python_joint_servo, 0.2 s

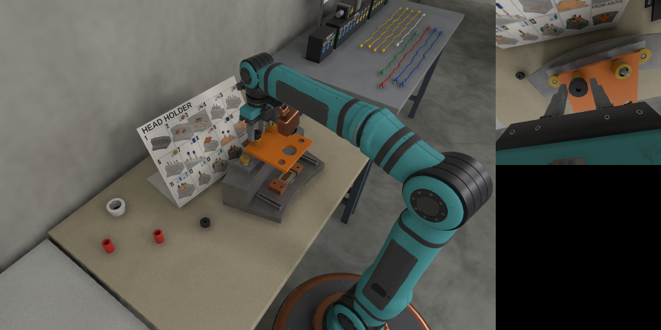R joints -18 -6 101 0 84 168, 571 166 222, 0 0 -100, 50 -87 0, 43. Base. Camera -211 488 949, 65 -24 -72, -35 -94 1
arm.servo_j([-0.314, -0.102, 1.770, 0.003, 1.473, 2.935])
arm.gripper.move(0.043)
base.move(0.000, 0.000, 0.000)

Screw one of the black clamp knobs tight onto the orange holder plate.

arm.servo_j([-0.315, -0.102, 1.770, 0.000, 1.470, 2.646])
